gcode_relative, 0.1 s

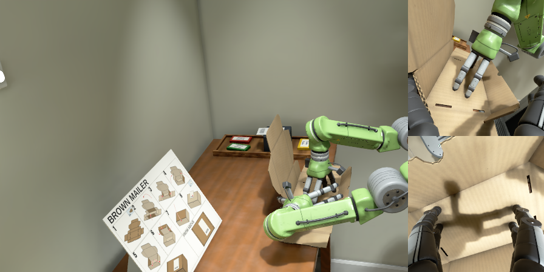R 539 -3 791, 2 1 -100, 38 93 1, 126, tips 18 -72 147, 18 74 147, -18 73 147, -18 -75 147. L 558 99 850, -20 -96 -18, -92 12 38, 126, tips 19 100 127, 18 -102 129, -18 -104 127, -18 102 129. Base. Camera 374 1415 1638, 34 -86 -38, -94 -32 -12

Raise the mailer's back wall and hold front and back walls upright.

T1 G91 G1 X0.0 Y0.0 Z0.0 A0.0 B0.0 C0.0 S115.3
T1 M100 (middle) 0.0 1.0 -0.1
T2 G91 G1 X-4.1 Y1.1 Z-5.8 A0.2 B-3.4 C-0.3 S126.1
